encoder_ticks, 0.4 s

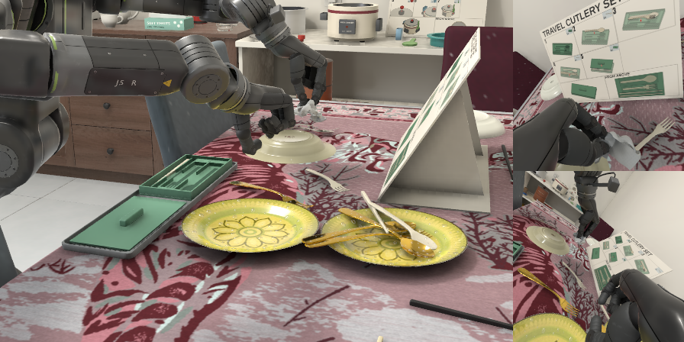R joints 73 80 -78 114 114 -30 -38, 461 -254 888, 21 27 -94, 58 74 35, 9, tips 18 30 106, 18 64 108, 7 44 74, -10 41 66, -22 39 60. L joints 87 25 -84 103 46 -88 97, 541 35 889, 4 -17 -98, -96 -30 2, 0, tips 16 -39 125, 25 -50 126, 6 -49 126, -10 -43 57, -22 -42 51. Torso joints 227. Base. Camera 479 -1302 1197, -3 95 -32, 100 3 -1
2884,2961,1163,3346,3343,1701,1617,9,18,30,106,18,64,108,7,44,74,-10,41,66,-22,39,60,3042,2332,1097,3219,2573,1044,3152,0,16,-39,125,25,-50,126,6,-49,126,-10,-43,57,-22,-42,51,227,0,0,2048

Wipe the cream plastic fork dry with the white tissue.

2883,2962,1163,3345,3345,1701,1614,8,18,30,105,18,64,108,7,44,73,-10,41,66,-21,39,60,3030,2500,1172,3227,2707,1258,2871,0,16,-51,121,22,-44,123,6,-43,123,-10,-43,57,-21,-41,51,227,0,0,2048
